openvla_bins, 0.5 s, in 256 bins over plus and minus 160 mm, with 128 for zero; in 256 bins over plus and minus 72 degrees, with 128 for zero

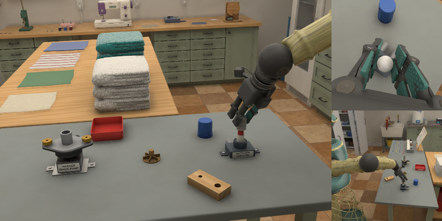R 225 15 1071, -23 61 76, 89 -19 42, 28. Base. Camera 563, -3 -92 -39

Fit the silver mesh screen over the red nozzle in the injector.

129 143 134 128 128 128 41 128 128 128
